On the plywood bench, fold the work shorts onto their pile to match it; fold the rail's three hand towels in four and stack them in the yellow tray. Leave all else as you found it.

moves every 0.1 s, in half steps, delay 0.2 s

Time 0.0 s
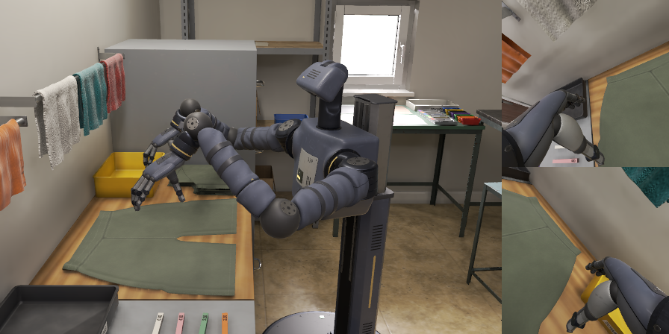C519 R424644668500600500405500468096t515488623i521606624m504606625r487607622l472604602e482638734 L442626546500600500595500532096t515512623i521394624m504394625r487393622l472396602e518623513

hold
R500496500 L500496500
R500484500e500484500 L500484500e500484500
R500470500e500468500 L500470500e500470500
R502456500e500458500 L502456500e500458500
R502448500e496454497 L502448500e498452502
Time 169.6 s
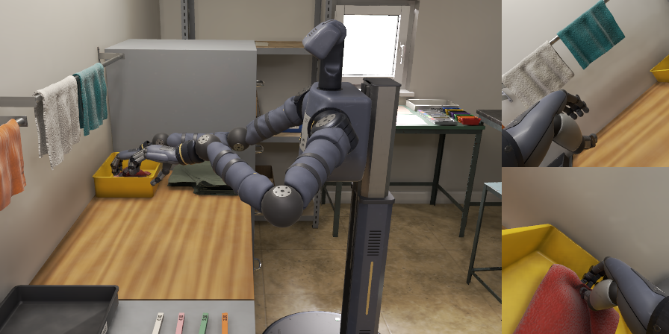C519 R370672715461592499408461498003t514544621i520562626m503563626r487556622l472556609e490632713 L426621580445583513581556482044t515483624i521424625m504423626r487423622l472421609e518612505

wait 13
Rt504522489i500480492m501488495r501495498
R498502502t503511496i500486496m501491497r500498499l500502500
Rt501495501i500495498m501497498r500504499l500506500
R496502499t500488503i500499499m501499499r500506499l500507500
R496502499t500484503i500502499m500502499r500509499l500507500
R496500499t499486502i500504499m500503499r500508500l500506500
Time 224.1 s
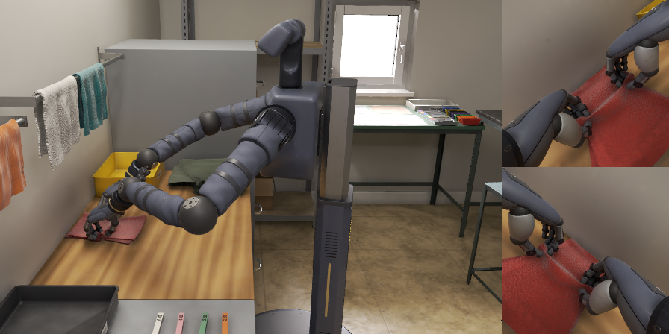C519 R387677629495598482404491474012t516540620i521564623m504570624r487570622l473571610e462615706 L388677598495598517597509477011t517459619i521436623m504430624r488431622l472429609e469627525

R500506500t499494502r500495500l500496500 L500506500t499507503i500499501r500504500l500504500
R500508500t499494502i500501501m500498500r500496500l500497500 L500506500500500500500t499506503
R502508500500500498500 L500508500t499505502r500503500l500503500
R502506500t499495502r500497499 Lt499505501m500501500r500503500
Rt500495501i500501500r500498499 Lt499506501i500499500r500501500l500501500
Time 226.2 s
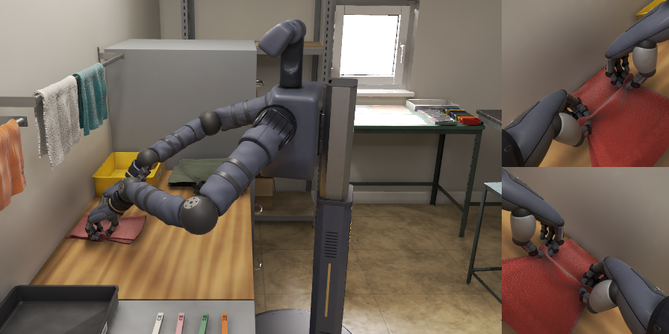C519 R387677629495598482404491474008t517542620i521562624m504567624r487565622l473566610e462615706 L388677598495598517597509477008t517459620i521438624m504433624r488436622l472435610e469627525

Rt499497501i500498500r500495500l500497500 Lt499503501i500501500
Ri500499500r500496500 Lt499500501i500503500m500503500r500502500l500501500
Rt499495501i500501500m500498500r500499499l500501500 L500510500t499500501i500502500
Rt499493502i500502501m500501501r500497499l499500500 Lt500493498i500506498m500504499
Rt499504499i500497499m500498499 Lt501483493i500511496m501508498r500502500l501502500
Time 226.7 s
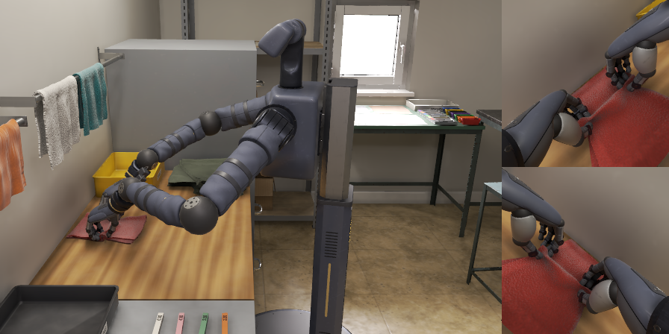C519 R387677629495598482404491474011t516537622i521562625m504565625r487563622l473562610e462615705 L388677598494598517597510477009t516461622i521438625m504435625r488439622l472438610e469627525

R500508502t501516494i500491497m501495498 Lt501484493
Rt502523491i499487496m501493498 L500508498t501485494r500502500
Lt501483492i499511496
Rl501499500 Lt501482492i499512496m500508498
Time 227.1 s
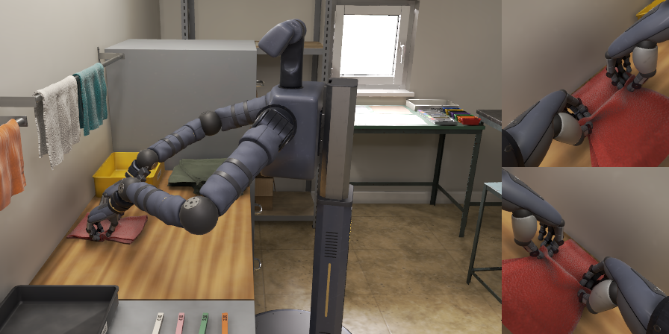C519 R387677629495598482404491474007t517540621i521560624m504564624r487562622l472563610e462615705 L388677598494598517597510477007t517459622i521439624m504436624r488440622l473439610e469627525

Rt502519492i500488496m500493498r501496500l501498500 L502510500r500501500
R500508502l500498500 Lt501482492l500501500
Ri500487495l500498500 Li499513496r500502500
R500508502t501519491i499487495m500492497r500496499
Lt501481492m500508498
Li500513495l500501500
Lm500509497r500502500
R500506502 Lt501480491i500514495
Rl500499500 L500510498l500501500
R500508502t501520491
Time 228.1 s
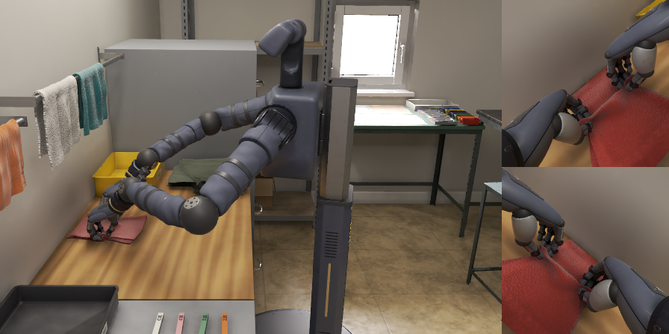C519 R387677629495598482404491474005t517541622i521560625m504564625r487560622l473560610e462615706 L388677598494598517597510477005t517459622i521440625m503437625r487443622l473441609e469627525

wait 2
R500498502i499486495 L500500498
R499488504 L500488498
R499474504 L500474498
R499460504m501492497 L500458498500500498500i499515495m501508498
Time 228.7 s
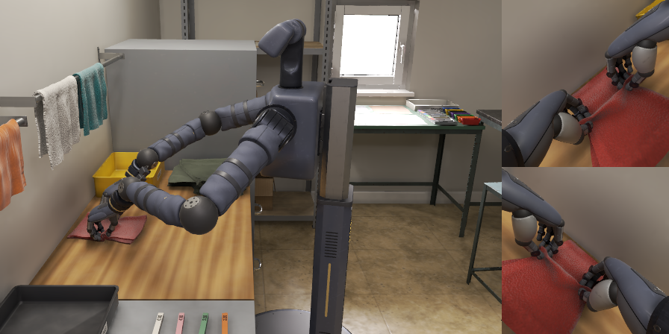C519 R387676629496598482404491474005t517542622i521560625m504564625r487559622l473559610e462614706 L388676598495598517597509477005t517459622i521440625m503438624r488443622l473442609e469626525

R501452504r500498500 L502452498r500501500
R503454505502502502500 L502452500500502502500l500501500
R503454505504502503500 L502454500501504506500t501479490m501508497r500502500
R503456505503502505500e495472509 L502454500501504506500
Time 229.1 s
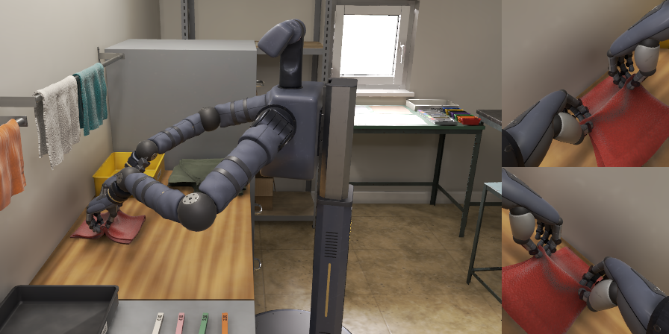C519 R388667630495598483404491475005t517542622i521560625m504563625r487558622l473559610e461610709 L388667598495598517597509476004t517459622i522440625m504439625r488444622l473442609e468623523

R505454505503504505500e496470512 L506454503501504506500i499515494
R507456507503504505500e498472514 L508454503501504506500
R509454507 L509456505501504506500
R509456507501502504500 L509456505501504506500
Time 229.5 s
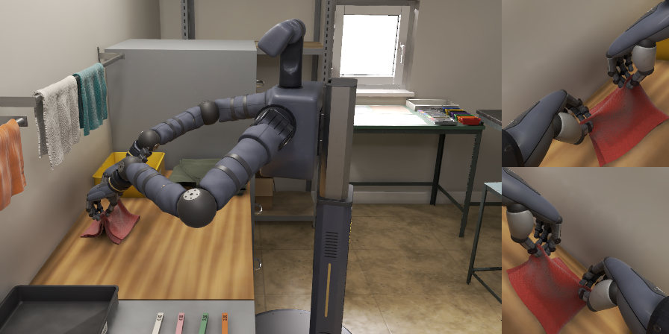C519 R388659630492599485404489476005t517542622i521560625m504563625r487558622l473559610e461605710 L389659598492598519596513474004t518459622i522440625m504440625r488445622l473443609e469620522

R509456507503502505500 L509456507501504506500
R511456510503504505500 L511456508501504506500
R513454510503504505500 L513456510501504506500t500479490
R513456510503502505500 L513456510501504506500
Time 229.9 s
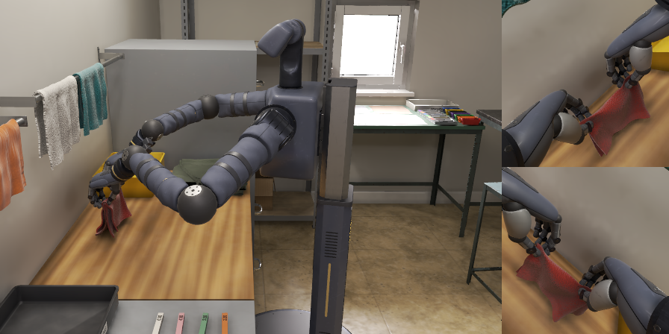C519 R391648632488598487403486478005t517542622i521560625m504563625r487558622l473559610e461599714 L391648600487597520594518471004t518459622i522440625m505440625r488446622l473443609e469617520

R511464510t502520491 L511464510501504506500
R509476507502502502500m500492497 L507476507501504504500
R504488503e500488502 L504488503
Ri499485495l500499500e498490498
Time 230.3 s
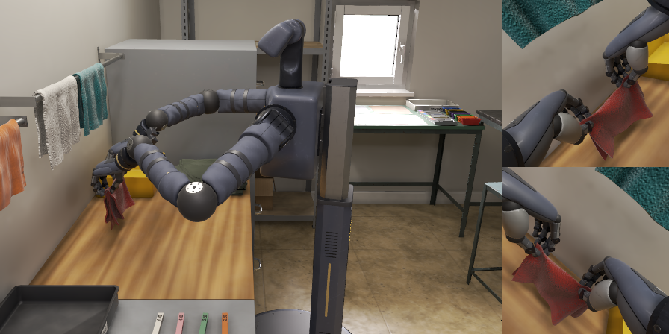C519 R393640634485598489404483479004t517542622i521561625m504563625r487558622l473559610e461596717 L393641602484596521592523468004t518459622i522440625m505439625r488446622l473443609e469615519

Rr500498499
hold
Ri499484494m500491497
Rt502521490
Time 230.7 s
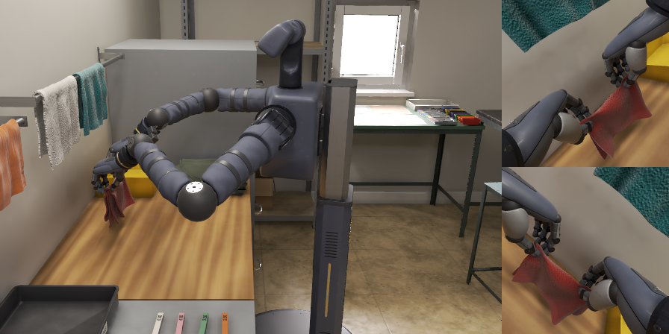C519 R393640634485598489404483479004t516542622i521560625m504563625r487557622l473558610e461594717 L393640602484596521592523468004t518459622i522440625m505439625r488446622l473443609e469615519

hold
Rr501498500l500499500
hold
hold
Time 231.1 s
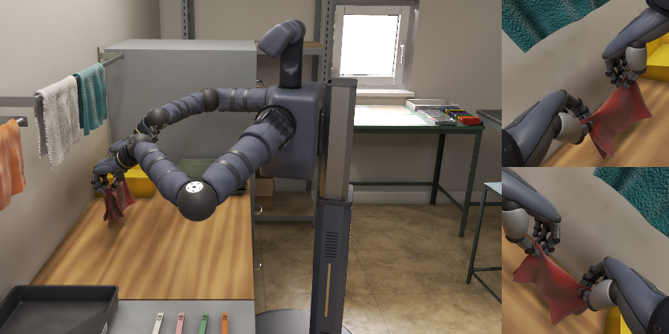C519 R393640634485598489404483479004t516542622i521560625m504562626r487557622l473558610e461594717 L393640602484596521592523468004t518459622i522440625m505439625r488446622l473443609e469615519

hold
hold
hold
hold
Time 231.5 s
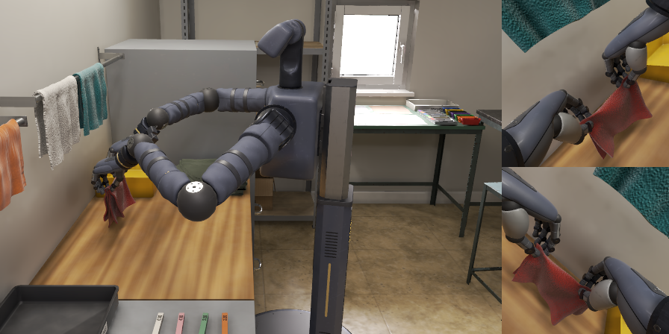C519 R393640634485598489404483479004t516542622i521560625m504562626r488556622l473557610e461594717 L393640602484596521592523468004t518459622i522440625m505439625r488446622l473443609e469615519

hold
hold
hold
hold
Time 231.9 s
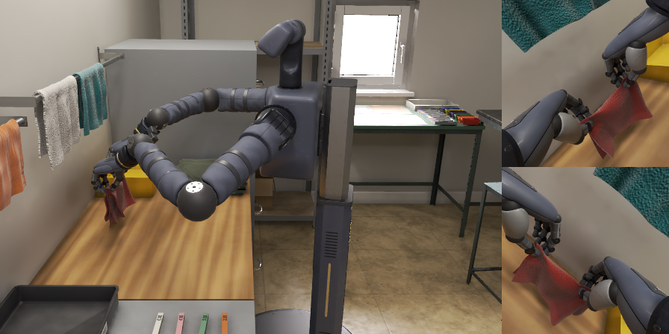C519 R393640634485598489404483479004t516542622i521560625m504562626r488556622l473557610e461594717 L393640602484596521592523468004t518459622i522440625m505439625r488446622l473443609e469615519

hold
hold
hold
hold
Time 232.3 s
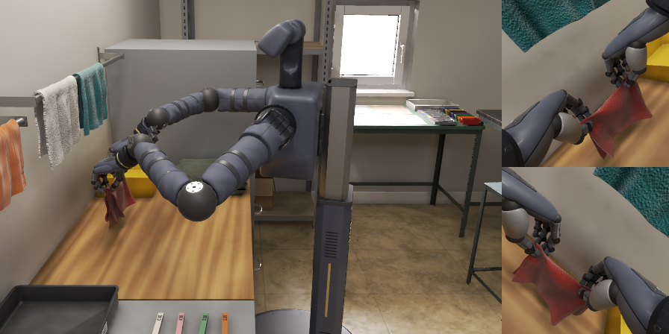C519 R393640634485598489404483479004t516542622i521560625m504562626r488556622l473557610e461594717 L393640602484596521592523468004t518459622i522440625m505439625r488446622l473443609e469615519

hold
hold
hold
hold
hold
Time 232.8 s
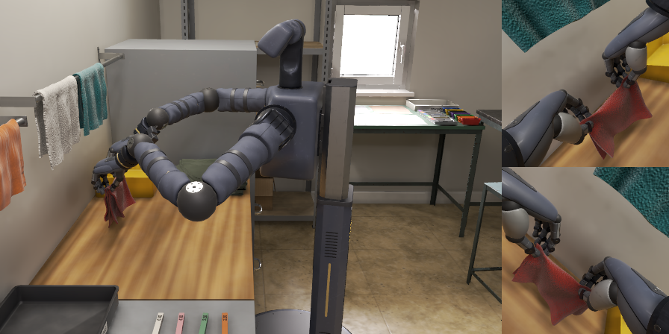C519 R393640634485598489404483479004t516542622i521560625m504562626r488556622l473557610e461594717 L393640602484596521592523468004t518459622i522440625m505439625r488446622l473443609e469615519

hold
hold
hold
Re500516498
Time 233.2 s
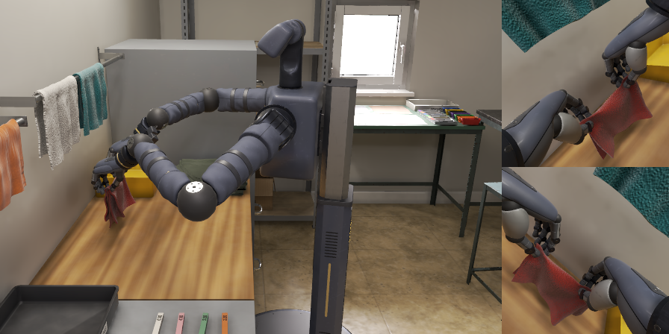C519 R393640634485598489404483479004t516542622i521560625m504562626r488556622l473557610e461594717 L393640602484596521592523468004t518459622i522440625m505439625r488446622l473443609e469615519

R502498500e503550494
Re507576491
Re512586486
Re516588476
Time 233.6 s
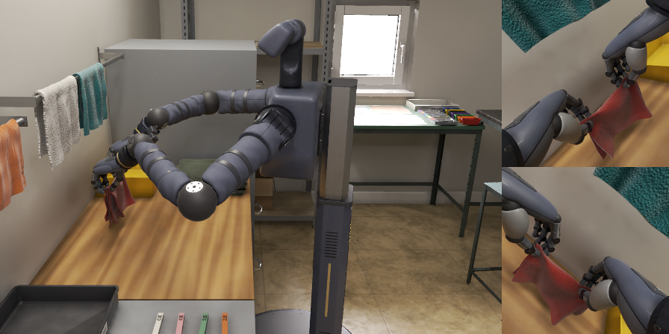C519 R393640634485598489404483479004t516542622i521560625m504562626r488556622l473557610e462604716 L393640602484596521592523468004t518459622i522440625m505439625r488446622l473443609e469615519

Re517582468 L502498500
Re519578462
Re523574455
Re526570447
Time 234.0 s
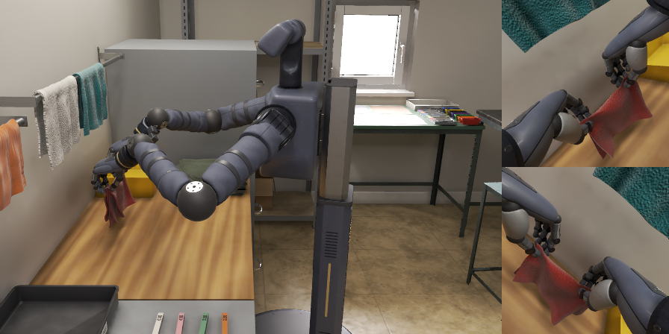C519 R393640634485598489404483479004t516542622i521560625m504562626r488556622l473557610e465621710 L393640602484596521592523468004t518459622i522440625m505439625r488446622l473443609e469615519

Re526564441
Re527558435
Re530550431
Re530542430
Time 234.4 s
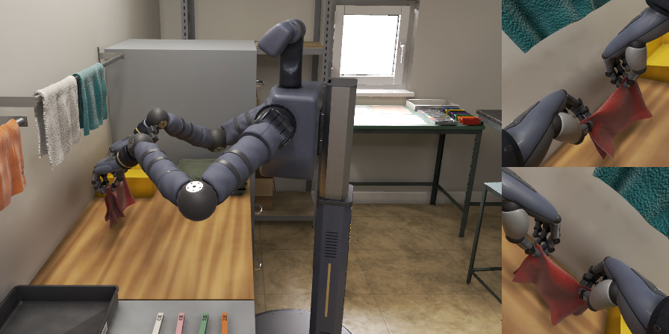C519 R393640634485598489404483479004t516542622i521560625m504562626r488556622l473557610e471635697 L393640602484596521592523468004t518459622i522440625m505439625r488446622l473443609e469615519

R500500500e521526450
Re509510479 L500500500
hold
R500500502
